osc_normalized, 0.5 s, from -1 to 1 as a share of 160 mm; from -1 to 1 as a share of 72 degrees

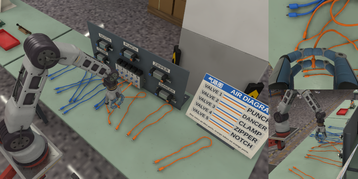R 782 -130 88, 0 -6 -100, 100 -9 1, 0, tips 19 -5 129, 18 5 128, -18 12 132, -18 -11 132. Base. Camera 278 -740 1089, 50 45 -74, 65 -76 -2

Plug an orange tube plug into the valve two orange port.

[0.315, 0.590, 0.024, -0.005, 0.004, 0.769, 0.99, 0.000, -0.090, 0.053, 0.000, 0.124, 0.082, 0.000, 0.116, 0.092, 0.000, -0.117, 0.093, 0.000, 0.000, 0.000]
